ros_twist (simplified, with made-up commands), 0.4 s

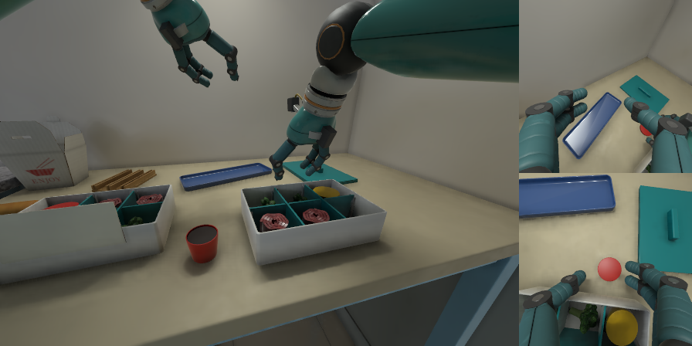R 541 179 65, 32 35 -88, 83 -54 8, 56, tips 0 -37 146, 12 36 146, -12 36 147. L 511 354 259, 81 12 -57, 15 -99 1, 52, tips 0 35 146, 12 -34 147, -12 -34 146. Base. Head 32 20. Camera 187 49 196, 80 49 -35, 53 -85 0

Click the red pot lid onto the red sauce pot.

right_twist: {linear: {x: 0.000, y: 0.004, z: -0.004}, angular: {x: 0.00, y: 0.00, z: 0.00}}
right_gripper: {position: 0.056}
right_thumb: {thumb_x: 0.000, thumb_y: 0.000, thumb_z: 0.000}
right_index: {index_x: 0.000, index_y: 0.000, index_z: 0.000}
right_middle: {middle_x: 0.000, middle_y: 0.000, middle_z: 0.000}
left_twist: {linear: {x: -0.008, y: 0.027, z: 0.021}, angular: {x: 0.01, y: 0.00, z: 0.17}}
left_gripper: {position: 0.052}
left_thumb: {thumb_x: 0.000, thumb_y: 0.000, thumb_z: 0.000}
left_index: {index_x: 0.000, index_y: 0.000, index_z: 0.000}
left_middle: {middle_x: 0.000, middle_y: 0.000, middle_z: 0.000}
cmd_vel: {linear: {x: 0.000, y: 0.000}, angular: {z: 0.000}}
head: {pan: 0.00, tilt: 0.00}
